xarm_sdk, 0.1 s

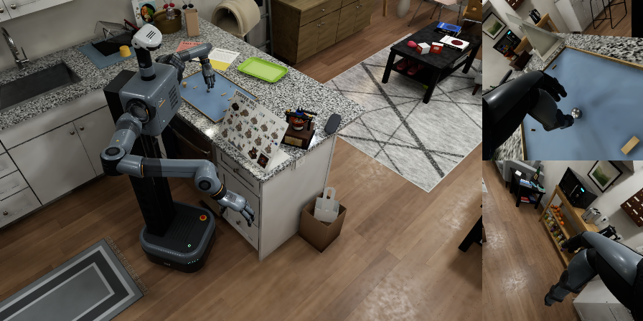R 628 -446 314, 0 0 -100, 100 7 0, 96, tips 16 -13 122, 29 106 123, 6 107 124, -18 107 121. L 28 667 70, 1 0 -100, -73 69 -1, 42, tips 17 -18 124, 26 -76 124, 6 -77 125, -13 -41 66. Base. Camera 948 -1251 1494, -24 66 -71, 95 32 -2
right.set_servo_cartesian([627.5, -445.8, 314.3, -179.9, -0.1, 93.8])
right.set_gripper_position(850)
right.move_thumb(16.5, -12.9, 121.8)
right.move_index(29.1, 106.0, 123.5)
right.move_middle(5.6, 106.8, 124.4)
right.move_ring(-18.0, 106.9, 121.0)
left.set_servo_cartesian([28.1, 666.6, 70.1, -179.7, 0.2, -133.5])
left.set_gripper_position(370)
left.move_thumb(16.8, -18.0, 123.7)
left.move_index(26.2, -76.1, 124.5)
left.move_middle(5.6, -76.5, 124.6)
left.move_ring(-13.2, -40.7, 66.4)
base.move(0.0, 0.0, 0.0)

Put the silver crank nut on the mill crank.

right.set_servo_cartesian([627.7, -446.0, 314.2, -180.0, -0.1, 93.8])
right.move_thumb(16.7, -12.4, 122.0)
right.move_index(29.4, 106.5, 123.1)
right.move_ring(-17.6, 106.9, 121.0)
left.set_servo_cartesian([21.7, 666.0, 57.0, -180.2, 0.1, -134.8])
left.set_gripper_position(373)
left.move_thumb(16.9, -17.8, 123.8)
left.move_index(26.0, -75.6, 125.2)
left.move_middle(5.6, -76.1, 125.3)
left.move_ring(-13.3, -40.7, 66.5)
